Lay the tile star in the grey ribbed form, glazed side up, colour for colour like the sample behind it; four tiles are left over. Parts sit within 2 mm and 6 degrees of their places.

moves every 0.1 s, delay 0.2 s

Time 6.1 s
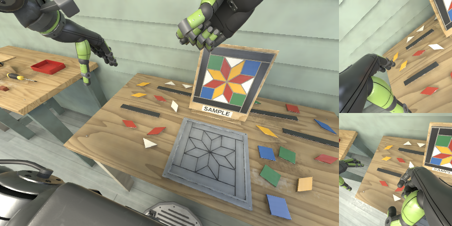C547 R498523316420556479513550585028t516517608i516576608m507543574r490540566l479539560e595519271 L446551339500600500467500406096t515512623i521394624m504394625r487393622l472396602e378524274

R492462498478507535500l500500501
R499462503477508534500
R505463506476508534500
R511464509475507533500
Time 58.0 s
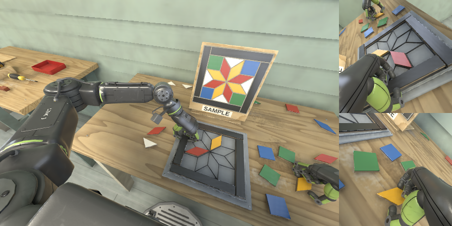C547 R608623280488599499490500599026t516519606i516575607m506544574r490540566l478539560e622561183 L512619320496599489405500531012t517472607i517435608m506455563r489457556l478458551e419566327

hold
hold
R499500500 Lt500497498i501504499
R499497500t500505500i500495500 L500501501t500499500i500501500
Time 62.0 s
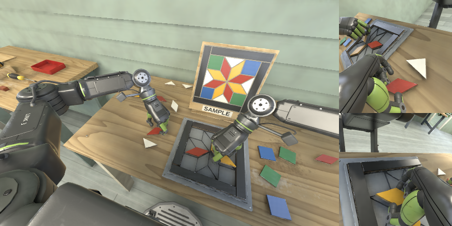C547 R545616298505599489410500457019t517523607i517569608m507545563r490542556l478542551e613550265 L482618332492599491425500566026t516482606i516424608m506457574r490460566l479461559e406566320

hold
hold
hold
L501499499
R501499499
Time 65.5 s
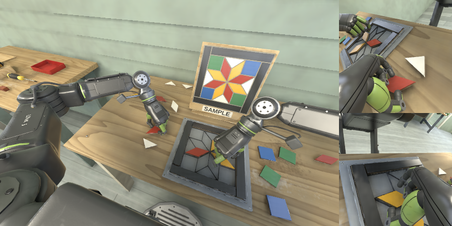C547 R547616295505599488408500461033t516514610i515580611m507544566r490541558l478540553e615550262 L482619332492599491424500565018t517477607i517431608m506456569r490460561l479460555e406567319

R540489457500523500500r500500504l500500503 L528490479501483500500
R542499454500525501500m500500503r500500502l500500502 L535488475501479501500
R537508459500523501500r500500502 L541491471500475500500m500499497r500499498l500499498
R531513466499519500500l500500502 L543497469500473500500e513495508
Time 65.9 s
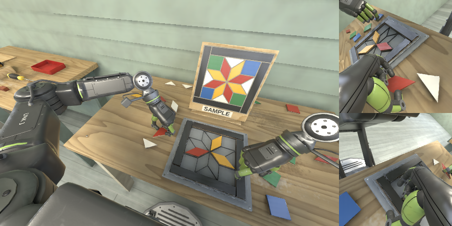C547 R563611279501599488400500491038t515510613i515582614m507543573r490540564l478540557e627548235 L491614326494599490413500549018t517477607i517431608m506456566r490460558l479460553e405565320

R523511475499514499500l501500501 L543500470500473500500e520491512
R516507483499510499500l501500501 L542500471501473499500m500499499r499499499l500499499e528493514
R510504489499506500500 L540501470501474499500e533507514
R506500493500503500500 L541500470500474499500e542516514
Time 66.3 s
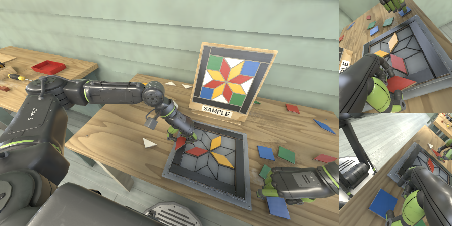C547 R575616266498599488402500517037t515510613i515582614m507543574r490540566l479539559e629554205 L510613313497599488401499512018t517477607i517431608m506455563r490459557l478459551e412562324

R502499496 L538502473500475499500r500498500e550518511
R500499499500501500500 L534505476500477499500e550517508
R499500500 L528505480500481499500
R499499500 L521503485501486499500
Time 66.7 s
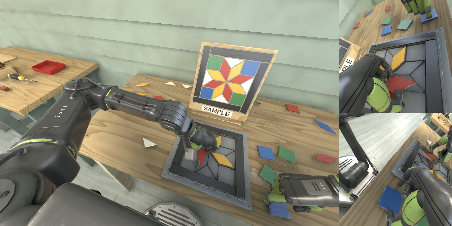C547 R577617264497599488402500522037t515510613i515582614m507543574r490540566l479539559e627556198 L528614301502599488403499476019t517477607i517431608m506455562r490458556l478458551e430567330

L513500490501491499500
L506500494500495499500
L502500497
L500499499500499500500
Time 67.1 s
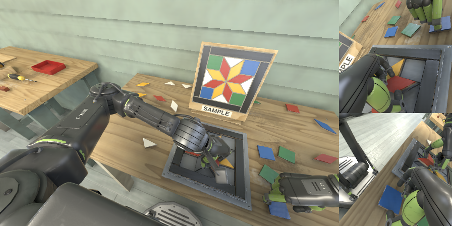C547 R577616264497599488403499523037t515510613i515582614m507543574r490540566l479539559e627556198 L536616295505599489409500459019t517477607i517431608m506455562r490457556l478458551e446572331

hold
hold
hold
hold
hold
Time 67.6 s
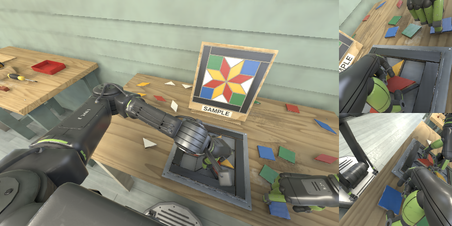C547 R577616264497599488403499522037t515510613i515582614m507543574r490540566l479539559e627556198 L537616294505599489410500457019t517477607i517431608m506455562r490457556l478458551e447572331

R498499500 L498500500
hold
L498499500
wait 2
R499503500 L499501500
R498507500 L498502501
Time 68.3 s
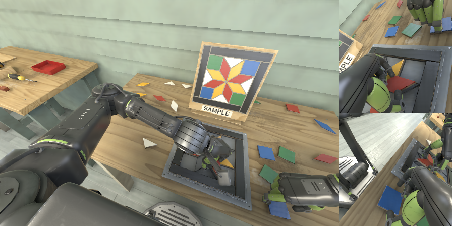C547 R577616264497599488403499522037t515510613i515582614m507543574r490540566l479539559e627556198 L536616295505599489410500457019t517477607i517431608m506455562r490457556l478458551e447572331

R498510499500500499500 L498504501
R499511499 L499505500
R499509499 L499504500
R499506500 L499503500
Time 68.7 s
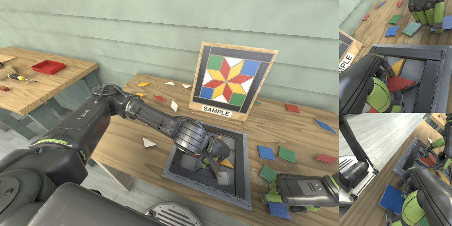C547 R577619264497599488403500523037t515510613i515582614m507543574r490540566l479539559e627556199 L536617295505599489410500457019t517477607i517431608m506455562r490457556l478458551e446573331

Rt500500501
hold
hold
Ri500501501
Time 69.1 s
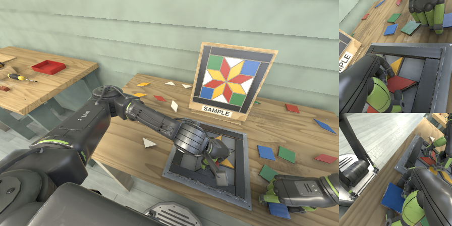C547 R577621264498599488403501523037t516511612i515582613m507543574r490540566l479539559e628556200 L536619295505599489410500457019t517477607i517431608m506455562r490457556l478458551e447574331

Rt500505496i501495494 Lt499496498i501506498
R500501499t500506494 Lt500499499i501502499
R500498498 L499499500t500501500i500499500
R499497499t500499501i500500501 Lt500504500i500497500
R499499500t500503502i501494500m500500498r500500499l500500499 Li499497500
R499500500t500510501i501488498m500500497r500500497l500500497 Lt500502500
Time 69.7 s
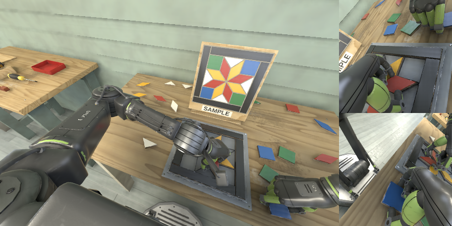C547 R577622263498599488403500522031t516516607i516579608m507543574r490540566l479539559e627556199 L536619295505599489410500457019t517477607i517431607m506455562r490457556l478458551e446574330

Rt501516498i502485495m500500497
Ri502487496m500500497r500500497
Ri502487496m500500497r500500497l501501498
Rt501514497m500500497l501501498
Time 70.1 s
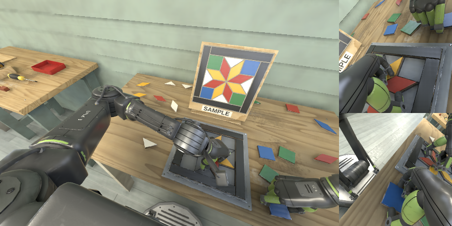C547 R577622264497599488403500522029t515516610i516577609m507543572r490540564l479539557e627556199 L536619295505599489410500457024t517480607i517428607m506455562r490457556l478458551e446574330

Rm500500497r500500497l500501498 L499498500
R499496499m500500497r500500497l500500498 L499493499
R499492499 L498488501t499502500i499496500m500501503r500501502l500501502
R499488500m500500497r500501497l500501498 L491489508500498500500m500502507r500503504l500501503
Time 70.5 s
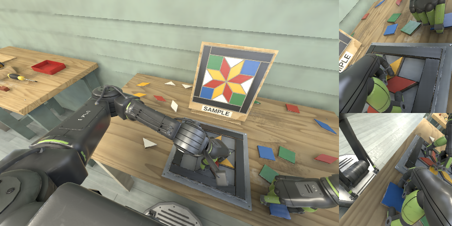C547 R577622264497599488403500522029t515516610i516577609m507543568r490540561l479540555e627556199 L536618295505599489410500457024t517480607i517428607m506455562r490457556l478458551e446574330

R497486501500499500500 L483492518500495500500m500502507r500502506l501503504
R488487505500493500500 L475492529500493500500i500499500m500501507r500501504l501501505e466490499
R477490510500486500500m500501498r499501499l500501499 L468491537500491500500m500500505r500500502e454487497
R466490518500479500500e506484558 L463494543500490500500r500500502l500500503e448490492
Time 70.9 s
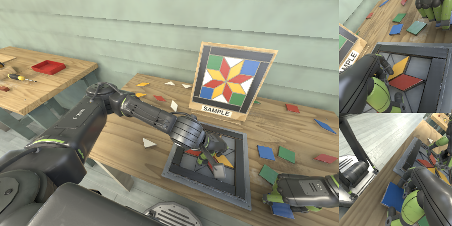C547 R577618264497599488402500522029t515516610i516577609m507543565r490541557l479541552e627556199 L533615299505599489411500454026t516482607i516424608m506457568r490460560l478460554e441571331

R458489523500473500500e500480577 L461498546500489500500m500499502r500500502e449493487
R452493525500469500500m500501499r500502499e490482590 L459500548500488500500r500500502l500500502e451492484
R447497526500466500500e477488595 L459499548500488500500m500500501r500500502
R446499526500465500500e464494593 L459499547500488500500r500500502
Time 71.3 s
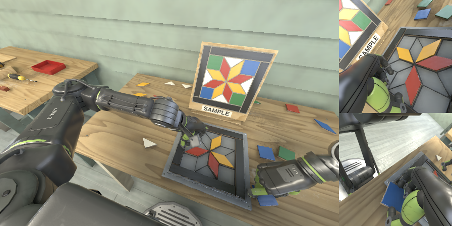C547 R564613271501599488400500492029t515516610i516577609m507544563r490542557l478542551e629550222 L518612317507599490419500441026t516482607i516424608m506457573r490460563l478461558e420567327

R446499526500465500500e454498585 L460499547500488500500
R446499526501465500500e445502576 L460499546500489500500
R448500526501466500500e438505566 L460498546500489500500
R454505522500470500500e440507551 L460499547500488500500
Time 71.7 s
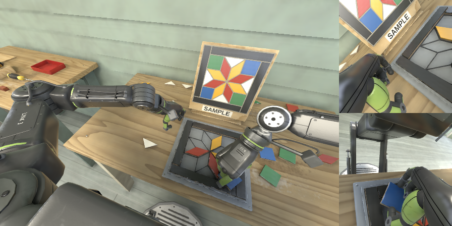C547 R542613282507599489418500443030t515516610i516577609m507545562r490543556l478542551e615546262 L500612338509599491431500428027t516482607i516424608m506456574r490460566l478461559e403564318

R461508518500474501500e446508537 L461499547501488500500
R471506513501480501500 L462499546501488500500
R480503509501486500500 L462498546501488500500
R488501505501492500500 L462500546500489501500
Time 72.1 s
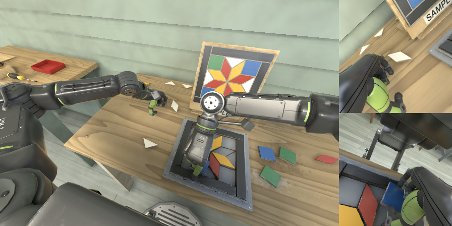C547 R522615293511599493452499412030t515516610i516577609m507545562r490543556l478542551e589549285 L483613359511599493445500417027t516482607i516424608m506457574r490460566l478460559e395562312

R494500503501495500500 L463502545500489501500
R498499501 L468507539501490500500
L473511532501492500500
L480509524500494500500
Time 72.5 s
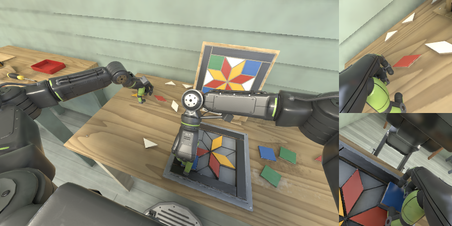C547 R515616296512599496466500406030t515516610i516577609m507545562r490543556l478542551e579551290 L466613380511599494460499408027t516482607i516424608m506457574r490460566l478460559e394562310

L486505517501495500500
L491502510501497501500
L495500505501498501500
hold
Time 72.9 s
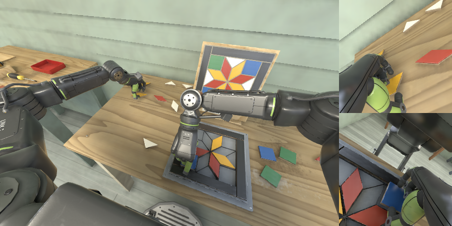C547 R515616296512599496467500406030t515516610i516577609m507545562r490543556l478542551e579551290 L456617392512599496469500405027t516482607i516424608m506457574r490460566l478460559e395564312

L501498499500500500500
hold
hold
hold
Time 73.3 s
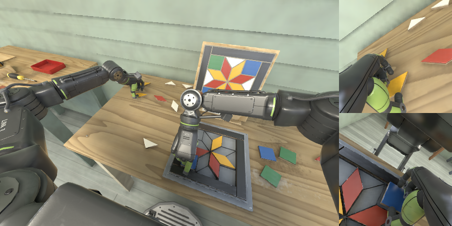C547 R515616296512599496466500406030t515516610i516577609m507545562r490543556l478542551e579551290 L454618393512599496471500404027t516482607i516424608m506457574r490460566l478460559e396564312

hold
R501500498
R502500498 L502498498
hold
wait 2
